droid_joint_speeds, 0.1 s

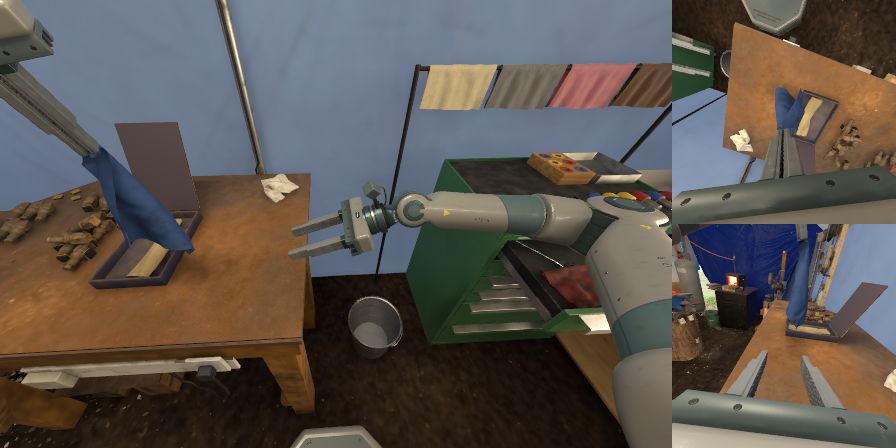R joints 79 42 -89 121 -71 22 -31, 503 66 207, 0 94 -34, 100 0 0, 60. L joints 148 61 -112 112 -68 96 76, 509 370 440, 31 0 -95, -45 88 -14, 2. Torso joints 711. Base. Head -3 42. Camera 139 -3 591, 74 -4 -67, -5 -100 0

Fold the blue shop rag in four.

[-0.08, -0.08, 0.00, -0.01, -0.07, -0.14, 0.00, 0.53, 0.04, -0.01, -0.05, 0.01, 0.00, -0.04, 0.71, 0.99, 0.000, 0.000, 0.000, 0.00, 0.00, 0.00]
